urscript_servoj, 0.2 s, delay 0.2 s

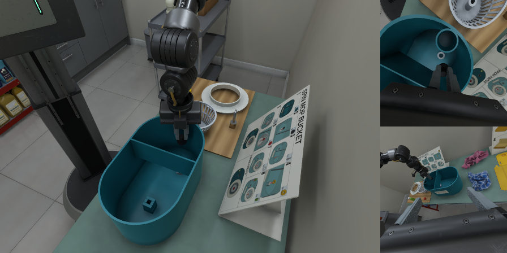R joints 74 65 -43 144 -62 0 -44, 442 -199 460, 47 69 -55, 66 -69 -30, 110. L joints 94 29 -113 88 -69 4 111, 564 260 186, 0 0 -100, 61 79 0, 14. Torso joints 915. Base. Camera 931 16 705, -54 41 -74, 60 80 0
servoj([1.2851, 1.1400, -0.7457, 2.5092, -1.0870, 0.0009, -0.7609]) # right
rq_move(0) # right
servoj([1.6436, 0.5125, -1.9795, 1.5309, -1.2042, 0.0775, 1.9377]) # left
rq_move(222) # left
set_torso([0.915])
set_base([0.000, 0.000, 0.0000])

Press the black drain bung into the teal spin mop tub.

servoj([1.2852, 1.1403, -0.7454, 2.5106, -1.0865, 0.0008, -0.7597]) # right
servoj([1.5223, 0.4698, -1.9498, 1.4410, -1.1664, 0.0067, 2.1452]) # left
rq_move(255) # left
set_base([0.000, 0.000, -0.0002])
